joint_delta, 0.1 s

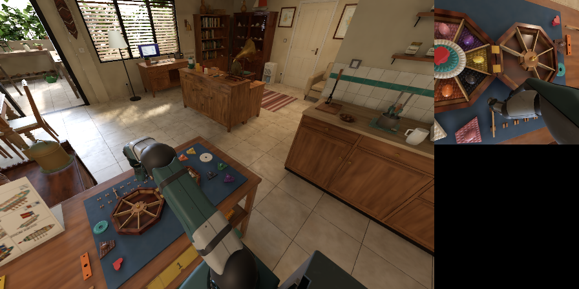R joints 0 54 67 48 -131, 731 -35 950, 53 -45 -72, -41 60 -69, 0, tips 51 45 117, 20 45 120, 5 40 64. Torso joints 685. Base. Camera 2 113 1650, 57 -55 -61, -70 -72 0

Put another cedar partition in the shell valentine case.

R507579344597270500t500500500i500500500m500500500 B500500500
